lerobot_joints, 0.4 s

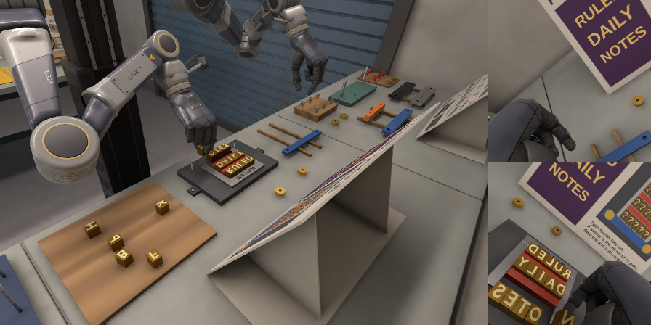R joints 6 51 -92 118 15 -114 95, 320 29 923, -1 0 -100, 100 -1 -1, 8, tips 15 30 124, 15 62 125, 7 45 63, -10 42 56, -22 42 51. L joints 86 58 -69 123 56 -89 21, 410 326 1023, 0 0 -100, -100 1 0, 10, tips 15 -29 124, 15 -64 125, 6 -43 74, -10 -40 66, -21 -39 60. Torso joints 605. Base. Camera 771 -351 1305, -51 62 -59, 75 66 5
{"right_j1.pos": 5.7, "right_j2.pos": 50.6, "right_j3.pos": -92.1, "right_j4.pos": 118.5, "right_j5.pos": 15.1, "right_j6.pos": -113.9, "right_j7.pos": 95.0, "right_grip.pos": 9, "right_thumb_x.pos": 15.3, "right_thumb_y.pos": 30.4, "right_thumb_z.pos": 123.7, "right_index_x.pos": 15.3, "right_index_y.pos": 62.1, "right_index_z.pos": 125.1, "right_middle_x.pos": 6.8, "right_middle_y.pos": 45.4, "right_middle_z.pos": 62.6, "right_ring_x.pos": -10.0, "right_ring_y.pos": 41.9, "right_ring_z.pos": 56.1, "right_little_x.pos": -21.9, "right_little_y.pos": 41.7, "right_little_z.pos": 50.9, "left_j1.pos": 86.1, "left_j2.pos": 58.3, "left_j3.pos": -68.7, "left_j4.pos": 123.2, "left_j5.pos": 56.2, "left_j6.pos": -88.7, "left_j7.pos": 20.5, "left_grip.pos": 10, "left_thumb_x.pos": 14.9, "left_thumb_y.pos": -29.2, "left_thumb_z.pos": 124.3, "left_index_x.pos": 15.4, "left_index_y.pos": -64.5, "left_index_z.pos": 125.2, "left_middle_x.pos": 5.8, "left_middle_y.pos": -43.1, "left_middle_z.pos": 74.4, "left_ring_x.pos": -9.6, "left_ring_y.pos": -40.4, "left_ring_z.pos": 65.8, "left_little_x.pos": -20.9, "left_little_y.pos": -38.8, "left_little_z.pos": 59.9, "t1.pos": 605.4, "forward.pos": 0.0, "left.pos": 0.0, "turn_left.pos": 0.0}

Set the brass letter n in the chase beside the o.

{"right_j1.pos": 4.3, "right_j2.pos": 50.2, "right_j3.pos": -92.3, "right_j4.pos": 116.9, "right_j5.pos": 14.2, "right_j6.pos": -112.6, "right_j7.pos": 95.5, "right_grip.pos": 0, "right_thumb_x.pos": 16.3, "right_thumb_y.pos": 43.2, "right_thumb_z.pos": 119.9, "right_index_x.pos": 17.4, "right_index_y.pos": 48.9, "right_index_z.pos": 121.0, "right_middle_x.pos": 6.7, "right_middle_y.pos": 45.4, "right_middle_z.pos": 62.5, "right_ring_x.pos": -10.4, "right_ring_y.pos": 41.5, "right_ring_z.pos": 56.8, "right_little_x.pos": -21.5, "right_little_y.pos": 41.7, "right_little_z.pos": 50.7, "left_j1.pos": 86.1, "left_j2.pos": 58.3, "left_j3.pos": -68.7, "left_j4.pos": 123.2, "left_j5.pos": 56.3, "left_j6.pos": -88.7, "left_j7.pos": 20.5, "left_grip.pos": 10, "left_thumb_x.pos": 14.8, "left_thumb_y.pos": -28.3, "left_thumb_z.pos": 124.5, "left_index_x.pos": 15.1, "left_index_y.pos": -64.3, "left_index_z.pos": 125.1, "left_middle_x.pos": 5.7, "left_middle_y.pos": -43.1, "left_middle_z.pos": 74.6, "left_ring_x.pos": -9.7, "left_ring_y.pos": -40.5, "left_ring_z.pos": 65.1, "left_little_x.pos": -20.6, "left_little_y.pos": -38.7, "left_little_z.pos": 59.9, "t1.pos": 605.3, "forward.pos": 0.1, "left.pos": -0.1, "turn_left.pos": 0.0}
